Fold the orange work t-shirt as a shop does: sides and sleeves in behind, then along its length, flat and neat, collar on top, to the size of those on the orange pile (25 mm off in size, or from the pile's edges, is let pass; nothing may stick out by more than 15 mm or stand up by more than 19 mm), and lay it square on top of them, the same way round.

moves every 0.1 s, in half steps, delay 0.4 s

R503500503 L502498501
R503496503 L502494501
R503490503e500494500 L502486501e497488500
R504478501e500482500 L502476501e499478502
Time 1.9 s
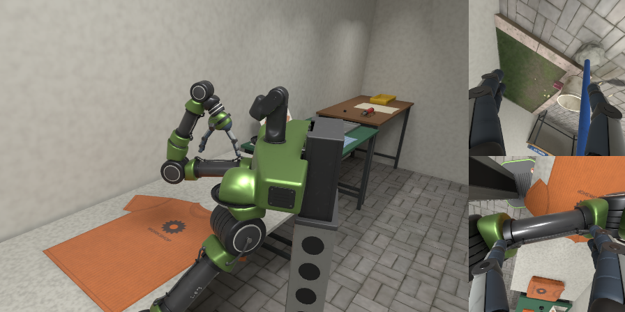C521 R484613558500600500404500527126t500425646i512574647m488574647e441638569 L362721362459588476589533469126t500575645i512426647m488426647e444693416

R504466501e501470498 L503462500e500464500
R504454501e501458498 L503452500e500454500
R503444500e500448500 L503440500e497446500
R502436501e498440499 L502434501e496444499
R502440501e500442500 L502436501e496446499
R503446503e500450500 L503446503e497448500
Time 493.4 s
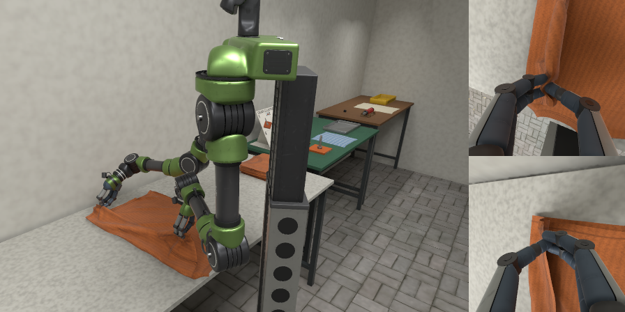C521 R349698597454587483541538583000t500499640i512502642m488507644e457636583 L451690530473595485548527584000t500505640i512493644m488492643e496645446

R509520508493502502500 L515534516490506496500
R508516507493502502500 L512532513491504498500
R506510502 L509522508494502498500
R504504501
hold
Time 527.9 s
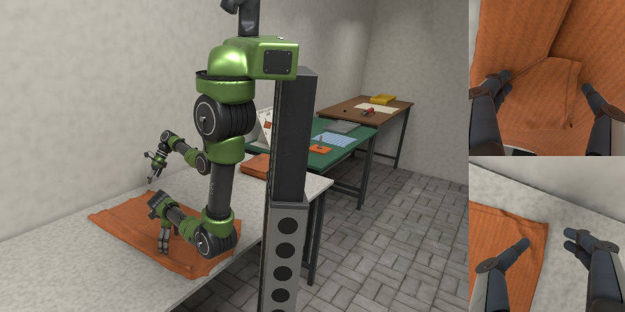C521 R394690657466590527528482594053t500464646i512534647m488534647e473639591 L436710545500600502523498597112t500565646i512437647m488437646e486645461

L507470498t500498500i500502500m500504501
L513472500499500502500t500496501i500503501m500504501
L517474502t500486501i500511501m500510501
L527476502500502503500t500497499i500503499m500503499
L536476502t500499499i500501499m500502499
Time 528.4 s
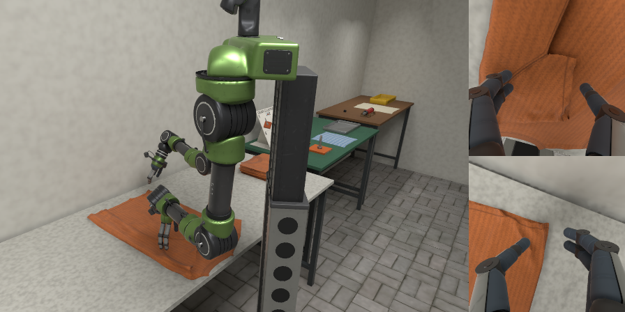C521 R394690657466590527528482594053t500464646i512534647m488534647e473639591 L436704545500600502523498597105t500562646i512439647m488440647e487645460

L544478504t500501499i500501499m500501499
L549478505502502501500t500495500i500504500m500504500
L553482506500502503500t500498500i500502500m500503500
L554484507t500496500i500504500m500505500
L552486508502500504500t500496500i500504500m500504500
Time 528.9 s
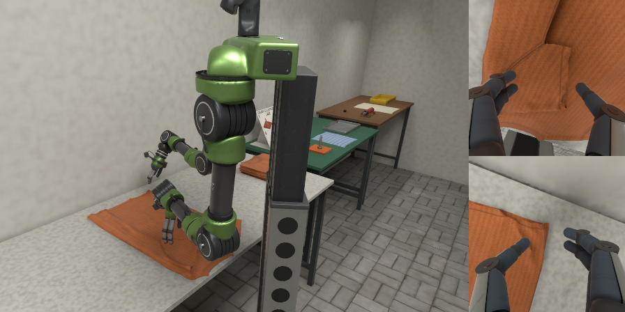C521 R394690657466590527528482594053t500464646i512534647m488534647e473639591 L441699546499600502524498597094t500556646i512444647m488446647e488645459

L550490506i500504500m500505500
L549492505502502501500t500496500i500504500m500504500
L549494505502502501500t500496500i500504500m500505500
L546494505t500496500i500504500m500505500
L546496505t500496500i500505500m500505500
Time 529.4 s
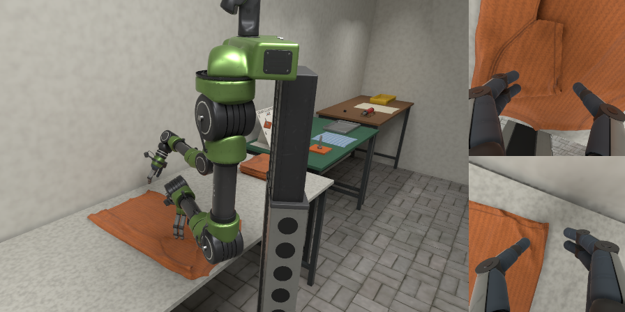C521 R394690657466590527528482594053t500464646i512534647m488534647e473639591 L451696548497600503525498597083t500550646i512450647m488451647e491646455

L546494505502502501500t500496500i500505500m500505500
L543494505t500496500i500505500m500505500
L541496504t500495500i500505500m500505500
L539498504t500495500i500505500m500505500
L537498503502500501500t500495500i500505500m500505500
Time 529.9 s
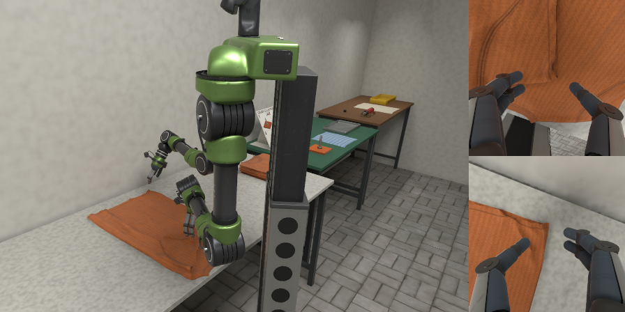C521 R394690657466590527528482594053t500464646i512534647m488534647e473639591 L461695549496600503526498597071t500545646i512455647m488458647e493645451

L536498504t500495500i500505500m500505500
L531498503t500495500i500505500m500505500
L526498504t500495500i500505500m500503500
L517498502t500496499i500503499m500503499
L510500501t500489497i500509498m500509498
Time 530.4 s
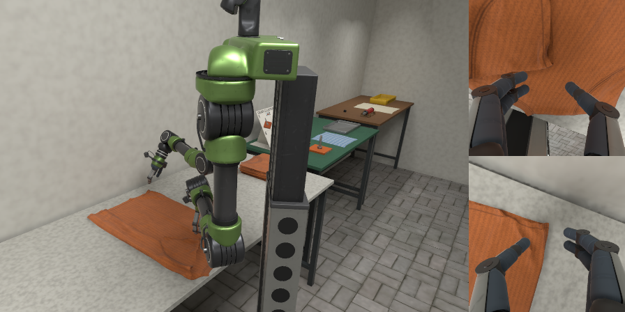C521 R394690657466590527528482594053t500464646i512534647m488534647e473639591 L469694551495600504526498596057t500538646i512462647m488465647e493645449

Lt500499500i500502500m500501500
Lm500498501
hold
hold
R500496497
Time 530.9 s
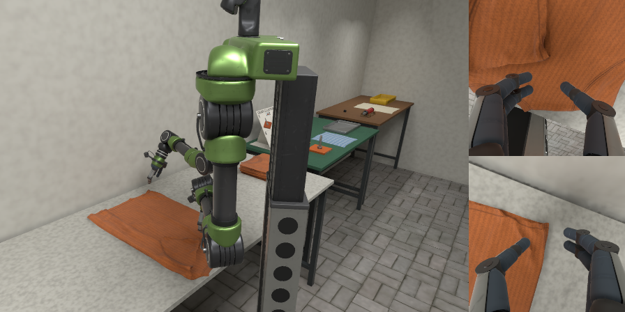C521 R394690657466590527528482594053t500464646i512534647m488534647e473639591 L473694551495600504526497596039t500528644i512471646m488473646e493645449

B499499500
R498498493 B499498500
R497498492 L501498498499502502500 B498497500
R496498489 B497496500
R495498488 B496495500
R495498485 B496494500
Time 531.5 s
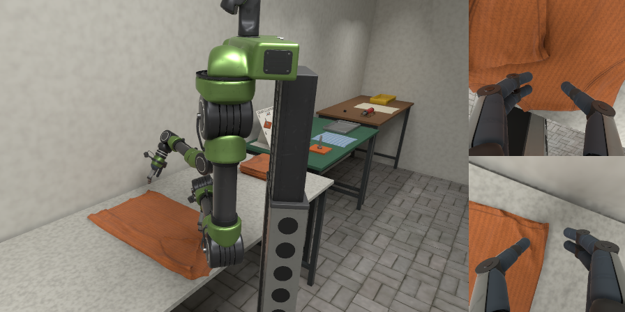C521 R394690657466590527528482594053t500464646i512534647m488534647e473639592 L473694552495600504526497596045t500532646i512469647m488469647e493645449

R492498482 B496493500
R487496478 B495492500
R486498477 B494491500
R486498477 B494491500
R485498474 B494490500
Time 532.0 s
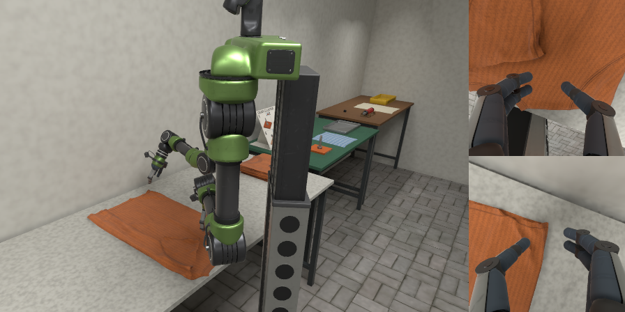C521 R394690657466590527528482594053t500464646i512534647m488534647e475639593 L475694554494600504527498596045t500532646i512469647m488469647e495645451

R484498470 B493489500
R482498469 B492488500
R482498469 B492488500
R481498467 B492488500
R479498466 B491487500
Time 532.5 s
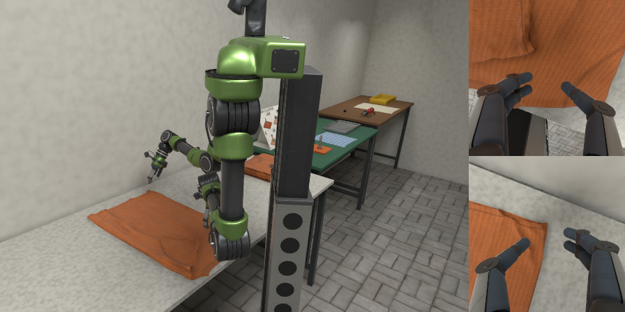C521 R394690657466590527528482594053t500464646i512534647m488534647e477640596 L478694559494600504527498596045t500532646i512469647m488469647e498645456

R478496465 B491486500
R478496465 B491486500
R478498465 B491486500
R477498462 B490486500
R477498462 B490486501
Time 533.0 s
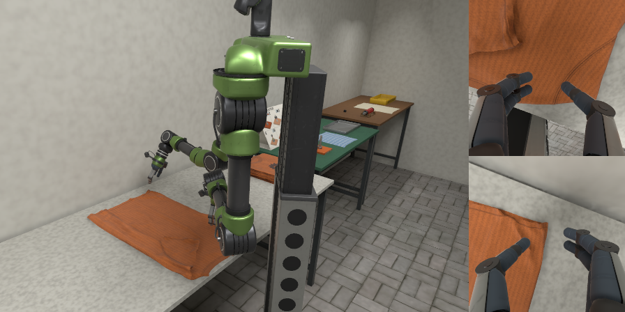C521 R394690657466590527528482594053t500464646i512534647m488534647e482640600 L483694565494600504527498596045t500532646i512469647m488469647e502645462

R477498462 B490486501
R477498462 B490485500
R477498462 B491485499
R477498462 B491486500
R476498463 B491486500
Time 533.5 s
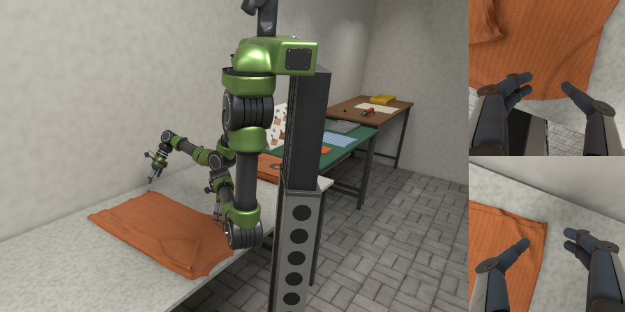C521 R394690657466590527528482594053t500464646i512534647m488534647e486641605 L488694573494600504527498596045t500532646i512469647m488469647e508645470

R477498462 B491486500
R480496465 B491487500
R481498467 B491487500
R481498467 B492488500
R482498469 B492488500
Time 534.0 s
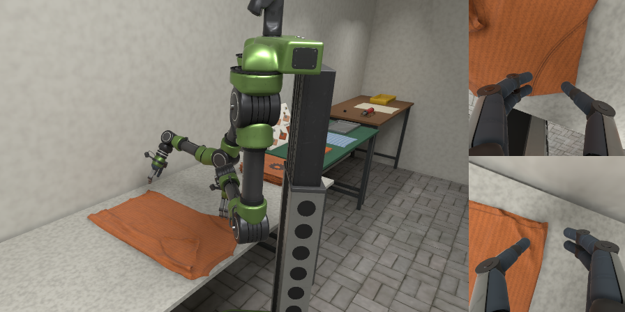C521 R394690657466590527528482594053t500464646i512534647m488534647e490641610 L493694580494600504527498596045t500532646i512469647m488469647e513645477

R481498470 B493489500
R482496472 B493489500
R484496473 B494490500
R485498474 B494491500
R488498477 B495492500
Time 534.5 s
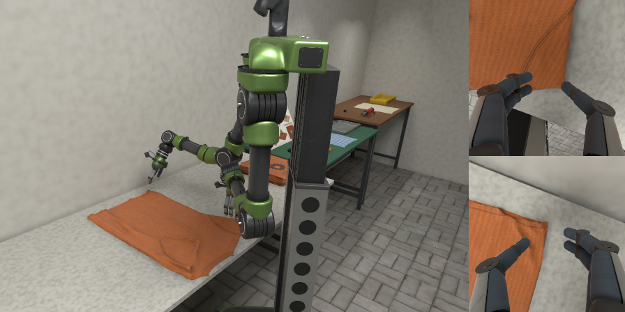C521 R394690657466590527528482594053t500464646i512534647m488534647e493640615 L498694587494600504527498596045t500532646i512469647m488469647e518645484

R489498480 B495493500
R490498481 B496494500
R492498485 B496495500
R493498486 B497496500
R495496490 B498496500
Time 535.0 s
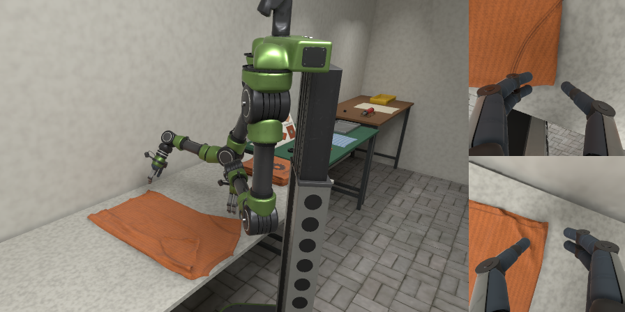C521 R394690656466590527528482594053t500464646i512534647m488534647e496640619 L502694592494600504527498596045t500532646i512469647m488469647e522645490

R497496492 B498497500
R498498493
hold
hold
hold
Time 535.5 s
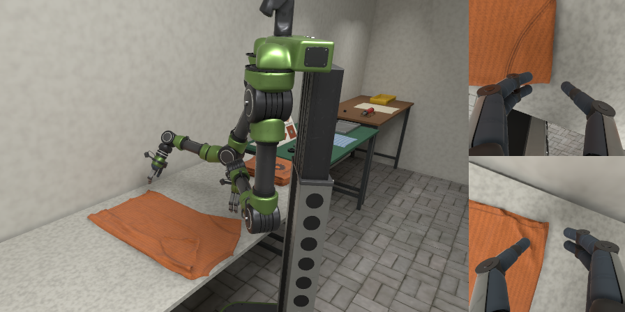C521 R394690656466590527528482594053t500464646i512534647m488534647e496640621 L503694594494600504527498596045t500532646i512469647m488469647e523645491

hold
hold
R503498500498502499500t500501500i500499500m500499500 Lt500499500m500501500
R503498500494506498500 L503500500497502500500i500501500
R502500501491510495500t500504499i500496499m500496499 Lt500495499i500503499m500504499
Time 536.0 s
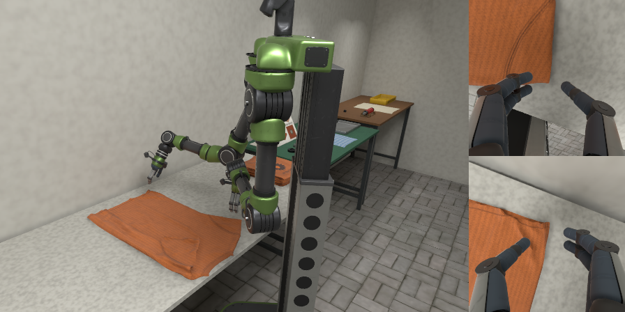C521 R394690656466590527528482594053t500464646i512534647m488534647e497640621 L503694594494600504527498596045t500532646i512469647m488469647e523645492

R500502503488512495500t500503500i500497500m500497500 L501502498494504500500t500498500i500502500m500502500
R500506503487514494500t500506499i500495499m500495499 L500504500494504500500t500495499i500503499m500504499
R500508503485516493500t500502500i500498500m500498500 L502506501494504500500t500500501i500502500m500501500
R502514504484518491500t500505499i500496499m500496499 L503510503494504500500t500497500m500502500
R502518504484520491500t500501500i500499500m500498500 L503512503494506500500t500500501i500501501
R503524505481520491500t500504500i500497500m500497500 L503514503494506500500t500497499i500501500m500502500
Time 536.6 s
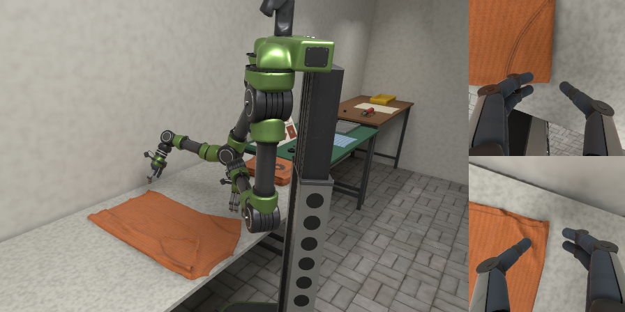C521 R394690656469592525532486594047t500467645i512532646m488532646e495639622 L503694594494600502528500596040t500528645i512471646m488472646e523645493

R503526505482520493500t500501501 L504518501494506500500t500499500i500502500
R503530505481520491500t500505500i500496500m500496500 L504520501492506501500t500500499
R503532503482520493500t500501501i500498501m500498501 L504522501t500500501i500502500m500501500
R502532504484518491500t500504499i500497500m500497500 L503524503494504500500t500497500m500502500
R505534504485516493500t500499500i500500501m500500501 L503526503494504500500t500499500m500501500
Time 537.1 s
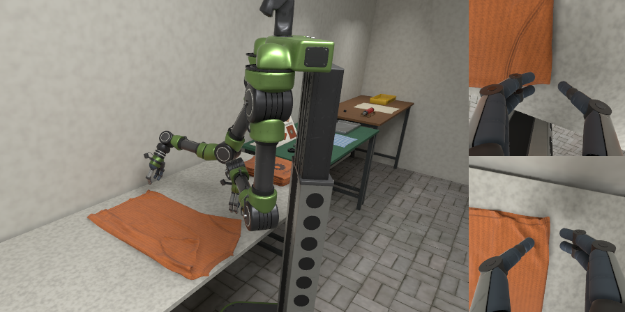C521 R394694657477596517543494590039t500472645i512528646m488528646e492638625 L503696595494600498532504595035t500526646i512473646m488474646e522646496

R505534504487514494500 L504528501494504500500
R504534501i500501500m500501500 L504532501t500501500
R504534501 L504534501t500501500
R504532501498502499500 L504534501
R503522500 L504524501
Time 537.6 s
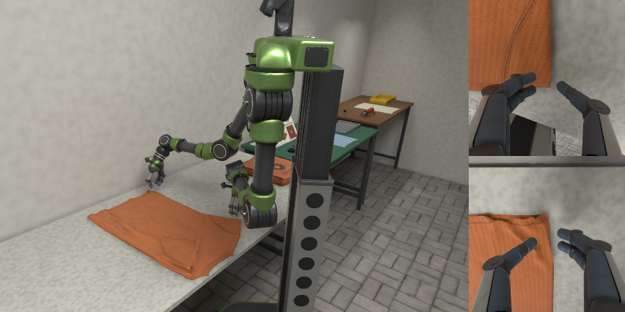C521 R395701658485599507555502583031t500476645i512524647m488524647e488635628 L504701596494600493535509593031t500524645i512475646m488476646e522646499

L503512500
hold
hold
hold
L501500498
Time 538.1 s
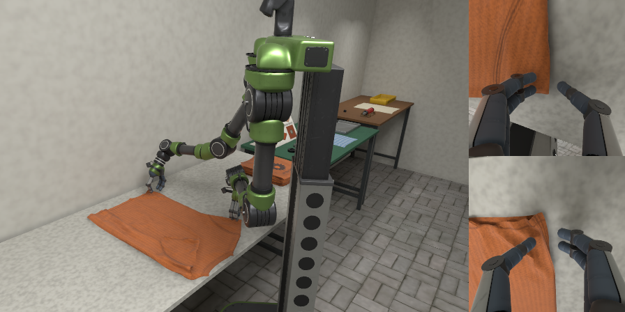C521 R395709659487599503559505581034t500474645i512525647m488525647e486634630 L504708596494599491536510593032t500525645i512476646m488476646e521645500

R501500498 L501502498
R501502498 L501504498
R501504498 L501506498
R501504498 L501506498
R501506498 L500506497
R501504498 L501506496
R501504498 L501508496
